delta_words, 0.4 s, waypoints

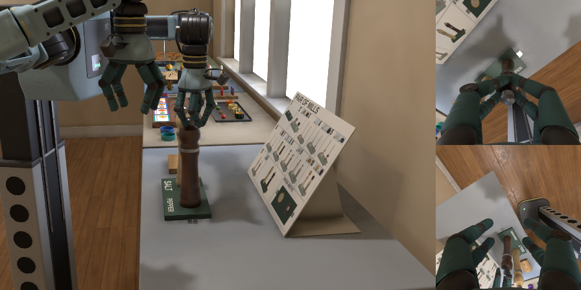R -160 200 873, 0 100 0, -95 0 32, 48, tips 18 -32 131, 19 32 131, -19 32 131, -19 -32 131. L -52 295 1103, 0 100 0, -54 0 -84, 0, tips 19 10 128, 19 -6 126, -19 -18 131, -19 16 131. Base. Camera 542, 0 31 95, 100 -1 0

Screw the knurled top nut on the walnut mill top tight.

R right 0 close 1t500500500i500500500m500500500r500500500 L left 3 near 3 cw 12t500485491i500519487m500534480r500466479 B500500500
